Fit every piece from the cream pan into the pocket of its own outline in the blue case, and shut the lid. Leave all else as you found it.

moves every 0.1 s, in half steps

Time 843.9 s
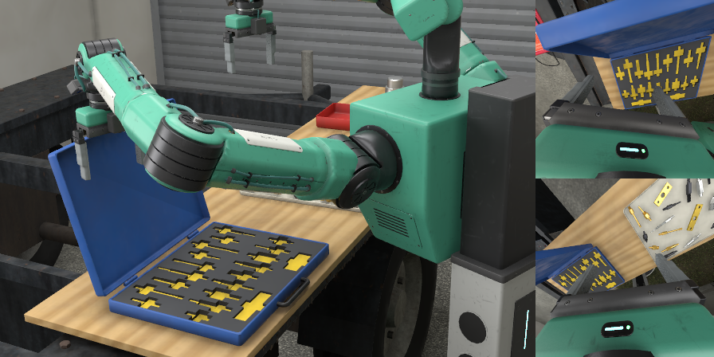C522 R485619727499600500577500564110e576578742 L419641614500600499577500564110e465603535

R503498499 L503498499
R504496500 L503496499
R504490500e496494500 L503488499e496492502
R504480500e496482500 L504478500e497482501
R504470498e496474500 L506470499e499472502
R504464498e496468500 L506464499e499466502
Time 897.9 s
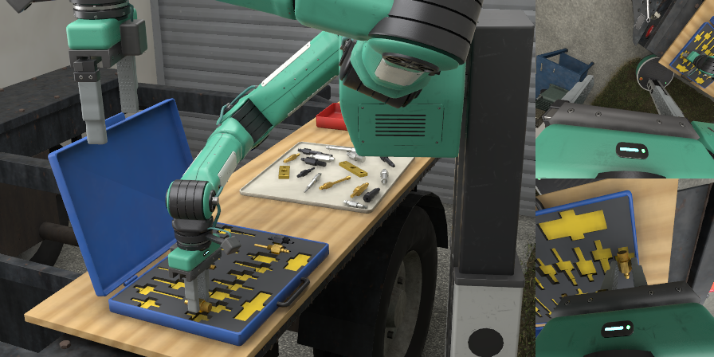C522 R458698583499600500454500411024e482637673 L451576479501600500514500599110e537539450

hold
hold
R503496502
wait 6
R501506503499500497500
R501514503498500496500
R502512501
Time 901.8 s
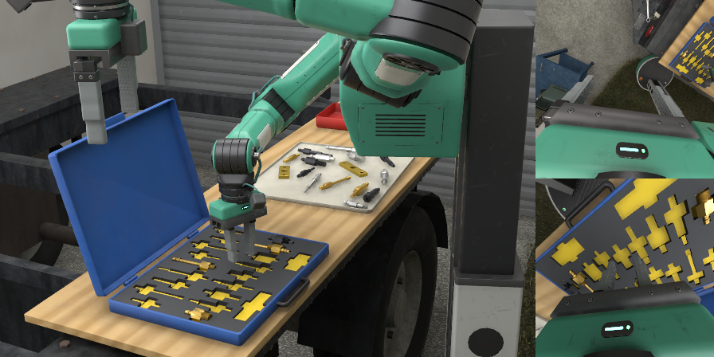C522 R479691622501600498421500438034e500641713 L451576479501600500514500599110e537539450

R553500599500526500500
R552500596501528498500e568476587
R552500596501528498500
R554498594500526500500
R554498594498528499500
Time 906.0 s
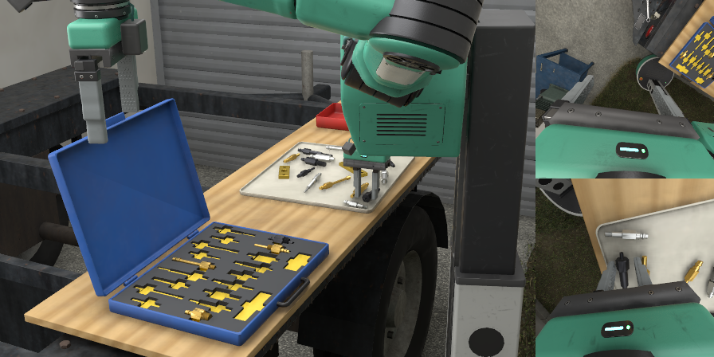C522 R554706727498600495410500543034e581570765 L451576479501600500514500599110e537539450

hold
R503502499
hold
hold
hold
R503498499500500500466
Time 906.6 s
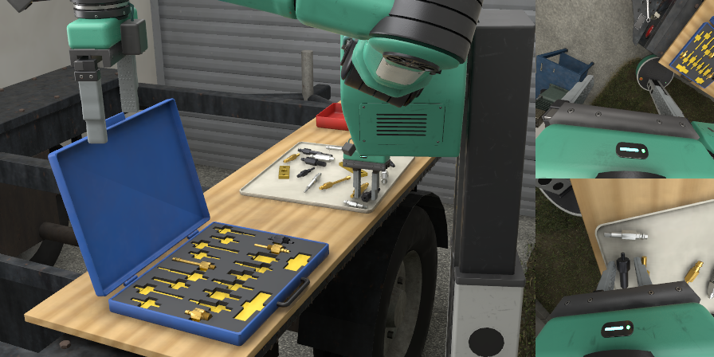C522 R554707727498600495410500543034e581570765 L451576479501600500514500599110e537539450

hold
hold
hold
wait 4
R501500498
hold
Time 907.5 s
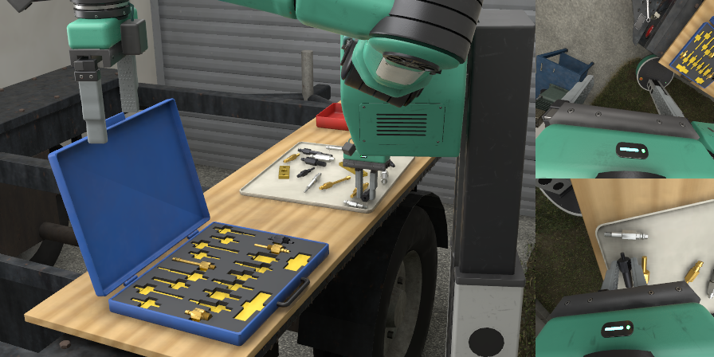C522 R554706727498600495410501543023e581570765 L451576479501600500514500599110e537539450

hold
R501486498
R501468498
R496450495502490501500
R485442486502482501500
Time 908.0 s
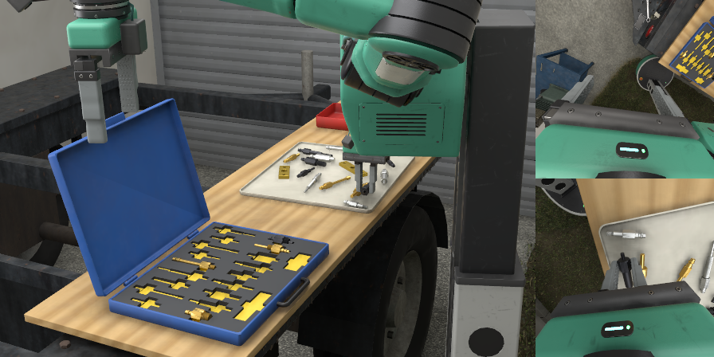C522 R553700726498600496408500540023e584565764 L451575479501600500514500599110e537539450

R464452467500474500500
R441468448500468500500
R426484438500464500500
R423496436500462500500
R423500431502462501500
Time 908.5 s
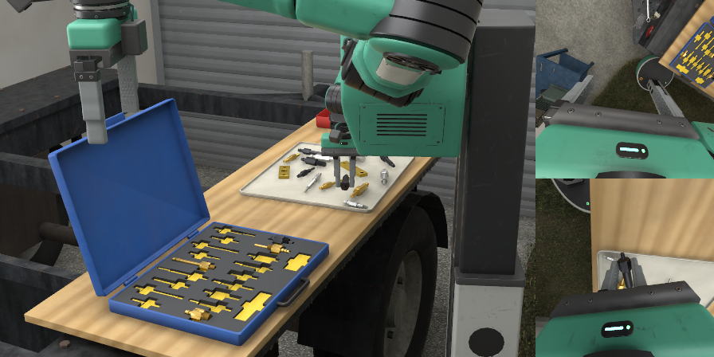C522 R537693712500600496401501510023e578572766 L450576479501600500514500599110e537539450

R425500428502464501500
R430498424502464501500
R433498419502462501500
R439498418502462501500e402578486
R444498416500464500500e396574476
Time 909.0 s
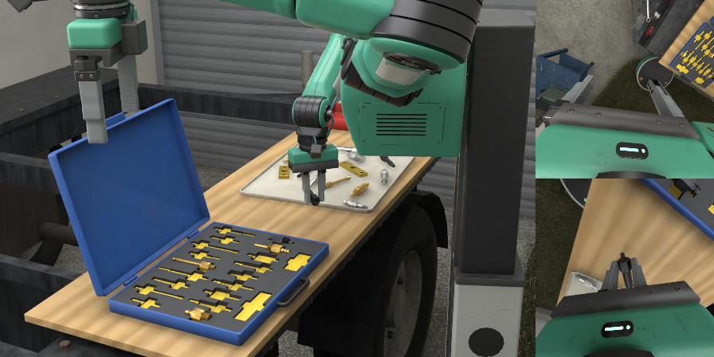C522 R518693690501600498403500474023e554595765 L451575479501600500514500599110e537539450

R449500413499464502500e397572467
R453500410499464502500e395570456
R455498407502464501500e389566447
R458498406502464501500e390560438
R458498406501462503500e396552433
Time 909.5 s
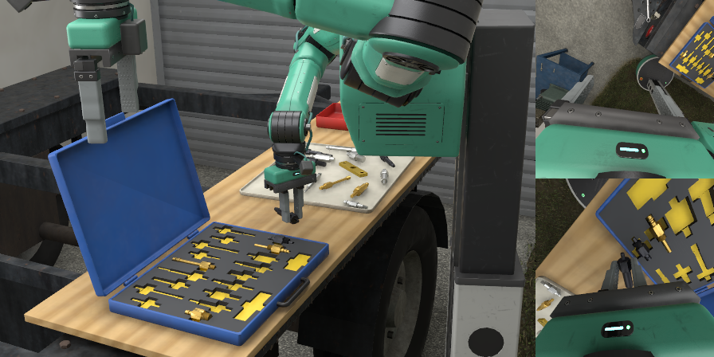C522 R504693665501600499418501443023e524614752 L451576479501600500514500599110e537539450

R458498406499462502500e400542426
R460498407499464502500e405534419
R462500411499466502500
R464500420501468503500
R470502428500472500500
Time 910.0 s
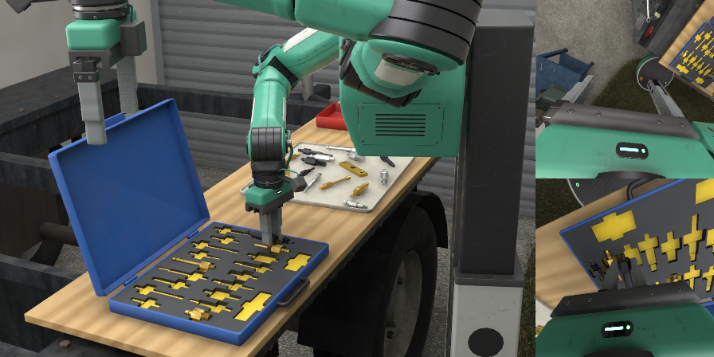C522 R493693640500600500442500418023e500623731 L450576479501600500514500599110e537539450

R476508444500478500500
R483514460499484502500e466506457
R489518476499490502500
R497518491
R501510498
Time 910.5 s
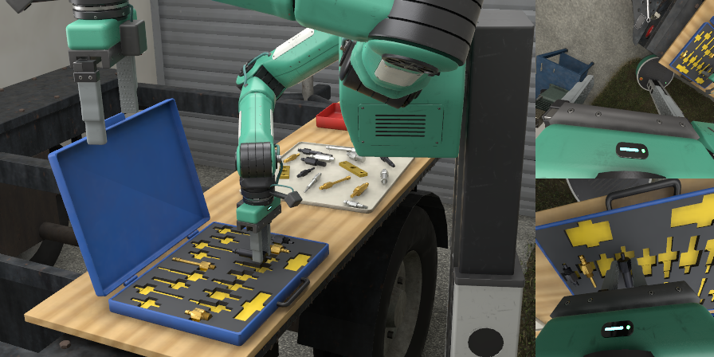C522 R488698629501600500454500411023e492626720 L450576479501600500514500599110e537539450

hold
hold
hold
hold
hold
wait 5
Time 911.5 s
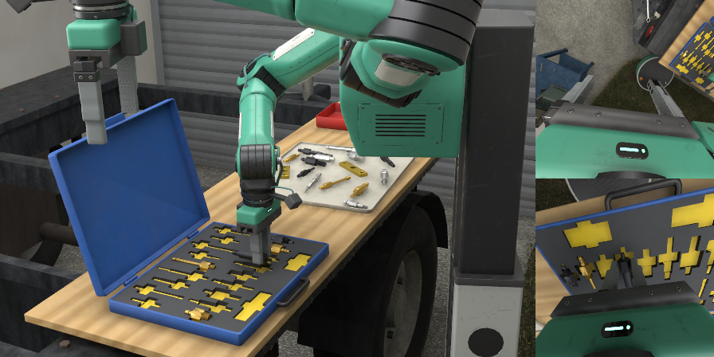C522 R488698629500600500454500411023e492626720 L450576479501600500514500599110e537539450

R503506502
R506512502500502500500
R506510502
R503506499
R502506501
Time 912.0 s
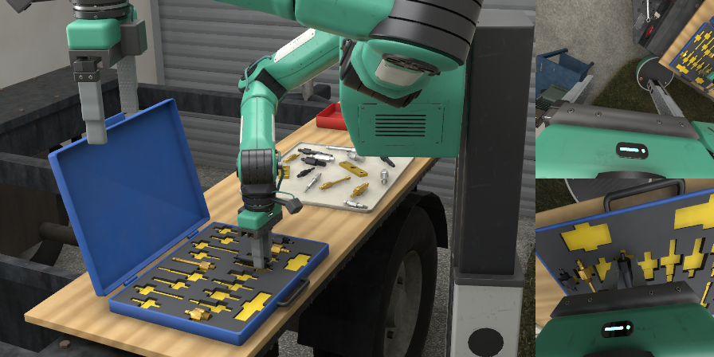C522 R488701629501600500453500412023e493628720 L451576479501600500514500599110e537539450

R502506501
R502506501
R503506502
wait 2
R502498501
hold
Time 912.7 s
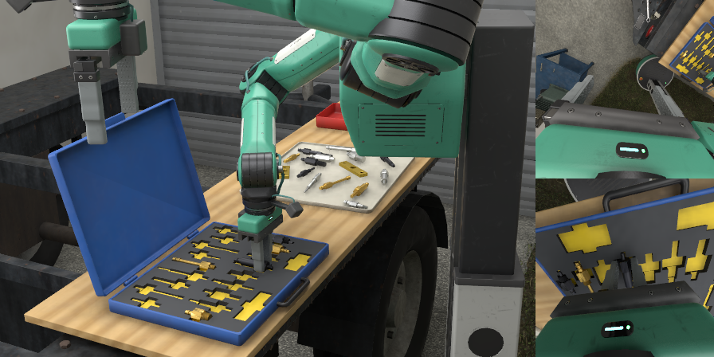C522 R488703629501600500453500412023e494628720 L450576479501600500514500599110e537539450

R502500501497500501510
R502498501497500501504
R503498502500500500500
hold
hold
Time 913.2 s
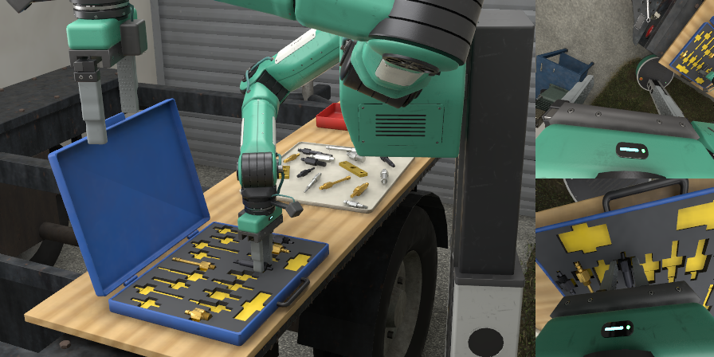C522 R488703629501600499453500412027e494628720 L451576479501600500514500599110e537539450

hold
hold
R502486504
R504470505
R507458514
R515452531500502500500
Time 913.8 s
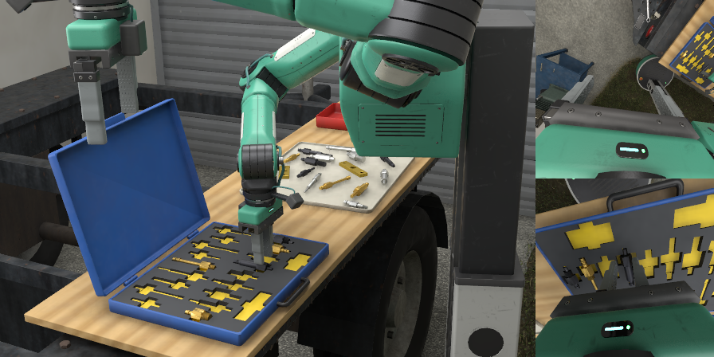C522 R489698630501600499453500412027e494626722 L450576479501600500514500599110e537539450

R525464557500504500500e525468554
R536480578500504500500e544466571
R542492589500504500500e562466578
R544498595500504500500e573464578
R544500595500504500500e580458578
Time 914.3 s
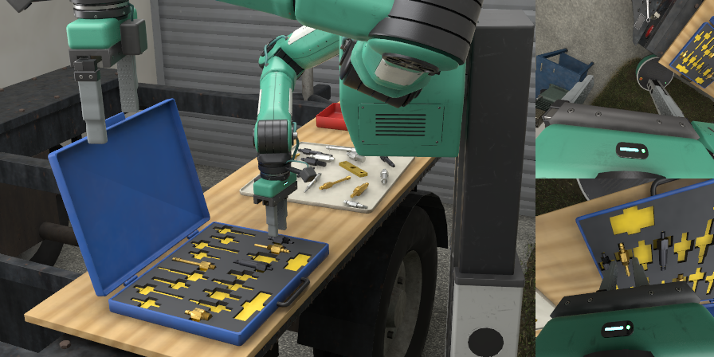C522 R498692651500600499450499414027e508617742 L451576479501600500514500599110e537539450

R545500596500506500500e586452573
R544498595
R544498595500504500500
R547500593500504500500
R549500594502506501500
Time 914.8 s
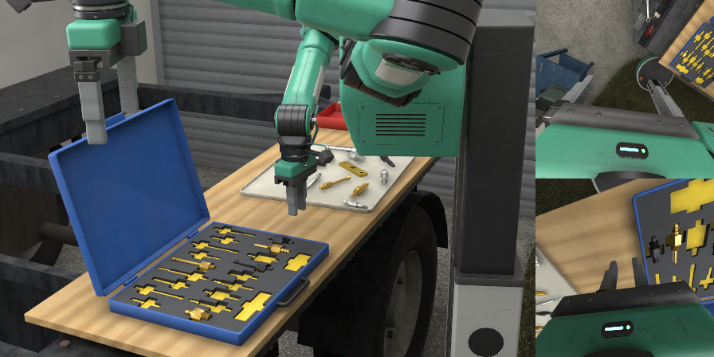C522 R508692675500600499446499416027e535602760 L451576479501600500514500599110e537539450

R553500591
R559500586501504498500
R564498582501506498500
R567498577
R573500571500504500500
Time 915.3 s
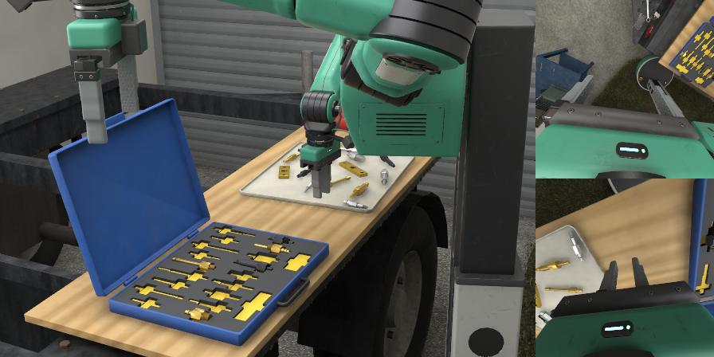C522 R524692699500600500442500418027e564584767 L451576479501600500514500599110e537539450

R575500565500504500500
R568500556500504500500
R559504545502504501500
R548510536e539474492
R536516528500502500500
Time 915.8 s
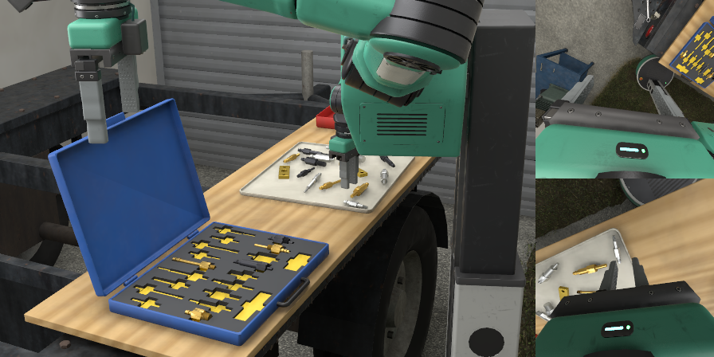C522 R542693715500600500440500420027e582570765 L451576479501600500514500599110e537539450

R520520517
R512520508500502500500
hold
R503502499
hold
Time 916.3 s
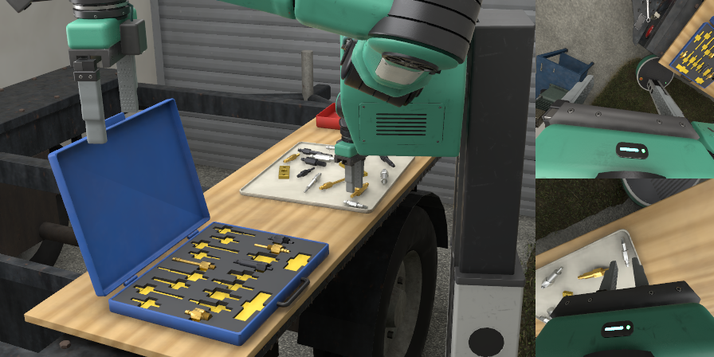C522 R546697718500600500438500421027e582570765 L450576479501600500514500599110e537539450

hold
hold
hold
hold
R501500498
hold
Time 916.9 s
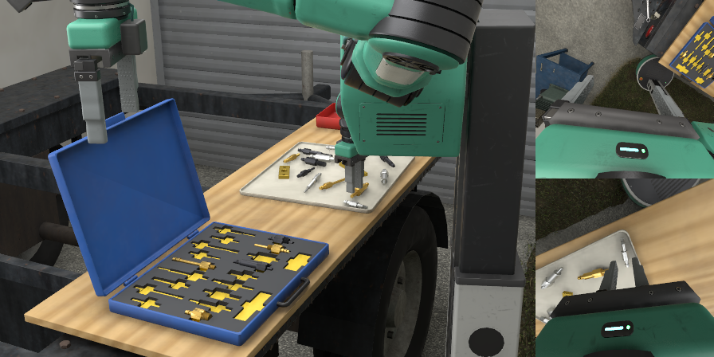C522 R546697718500600500439500421027e582571765 L451576479501600500514500599110e537539450

hold
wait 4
R502516501
R502532504
R502536504
R503532502
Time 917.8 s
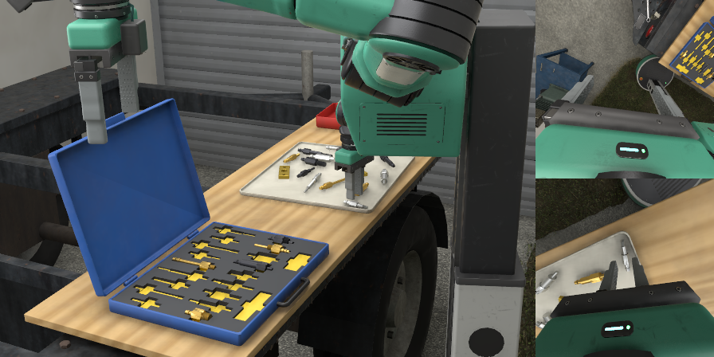C522 R546702718500600500438500421027e577575766 L451576479501600500514500599110e537539450

R502524501
R503516499
R503508502
R507502504
R507500507
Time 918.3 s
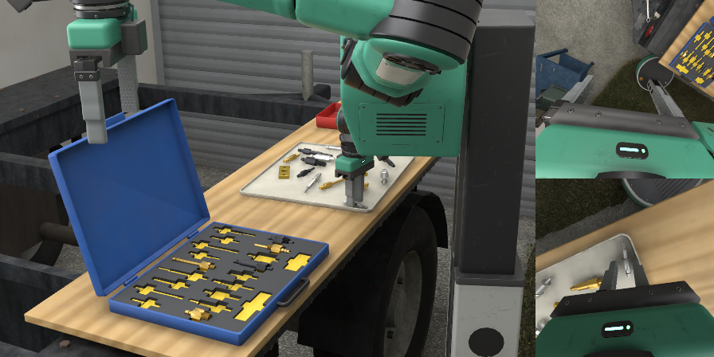C522 R546706718500600500439500421028e575577766 L451576479501600500514500599110e537539450

R507502507
R505504503
R503506499
R501504498
hold
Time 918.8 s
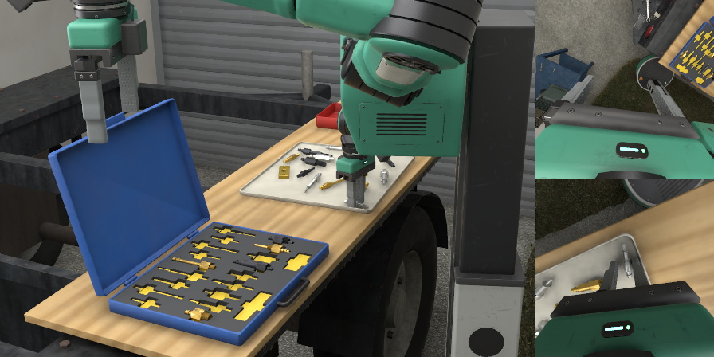C522 R547708719500600500438500421027e574578766 L451576479501600500514500599110e537539450

hold
R502500501500500500473
hold
hold
hold
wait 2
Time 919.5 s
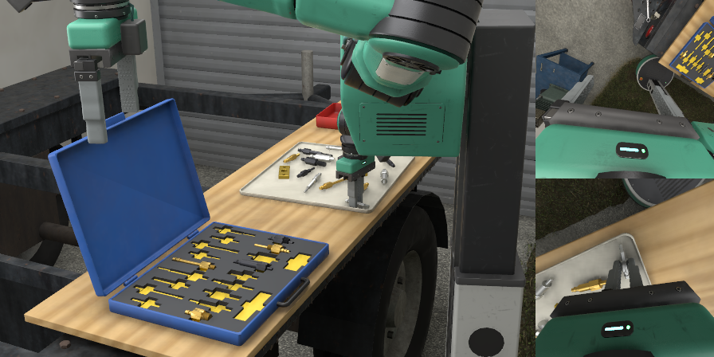C522 R547708719500600500439500421015e574578766 L451576479501600500514500599110e537539450

R503484499
R501468498500498500500
R499458497500492500500
R495456497500484500500
R486454489499474502500
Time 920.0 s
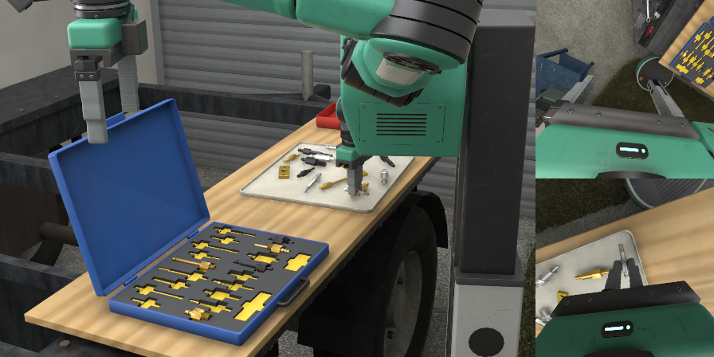C522 R546698719500600500446500416015e580572765 L451576479501600500514500599110e537539450

R473456480499468502500
R460470470500464500500
R452488464500464500500
R447496461500464500500
R448498462500464500500
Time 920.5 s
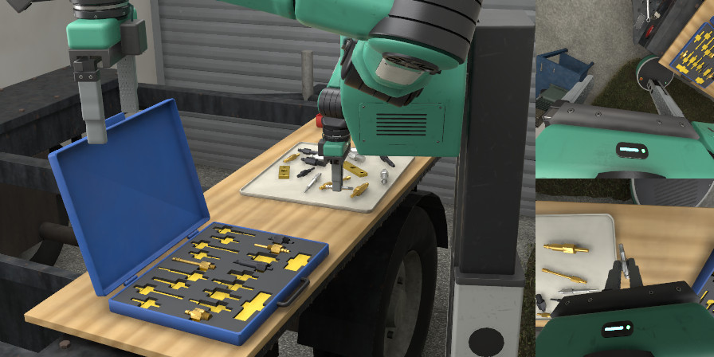C522 R533693709500600500477500403015e575576766 L450576479501600500514500599110e537539450

R451500459500464500500
R453500458499464502500
R453498455499464502500
R454498454500464500500
R456500455500464500500e428538494
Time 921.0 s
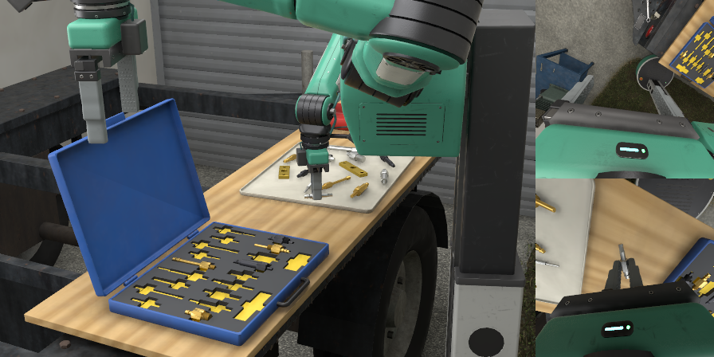C522 R521693698500600500509500400015e559588766 L451576479501600500514500599110e537539450

R454500454499464502500
R457498453500464500500
R459500452500464500500
R458500451499464502500
R458498451499464502500
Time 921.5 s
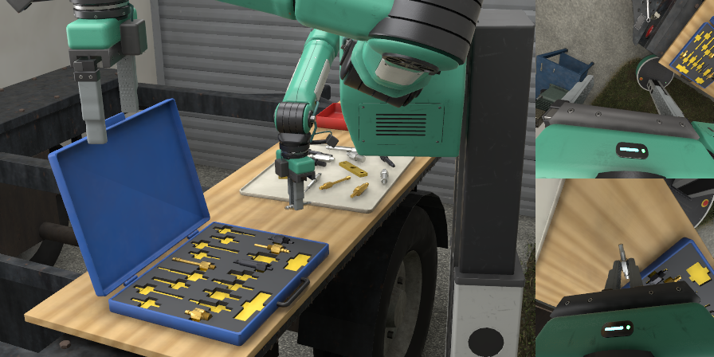C522 R507693683500600500546500411015e539598762 L451576479501600500514500599110e537539450

R458498451500464500500
R459500450500464500500
R459500452500464500500e424516467
R460498451500464500500
R458498451500464500500
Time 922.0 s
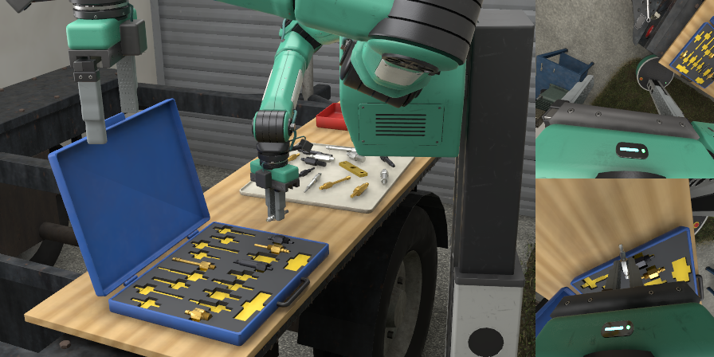C522 R495693669500600500574500432015e519604754 L450576479501600500514500599110e537539450

R458498451497464501500
R460498451497464501500
R459500452499464502500
R459500452500464500500e433500452
R459498452500464500500e436496452
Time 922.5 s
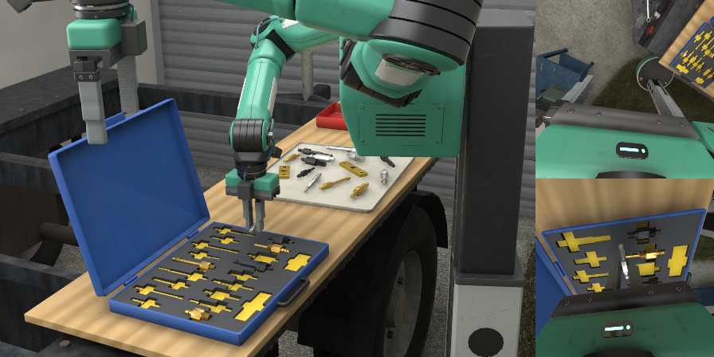C522 R484693657500600500591500459015e501606742 L451576479501600500514500599110e537539450

R458498451499466502500e443496451
R459498452499466502500
R459498452500464500500
R459498452500464500500
R458498451499464502500
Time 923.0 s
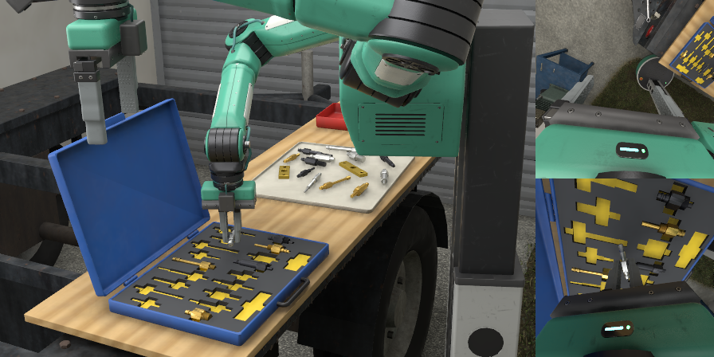C522 R471693641500600500600500496015e486605728 L450576479501600500514500599110e537539450

R459498452499464502500
R459498452500464500500
R459498452500464500500
R459498452499464502500
R459498452499464502500
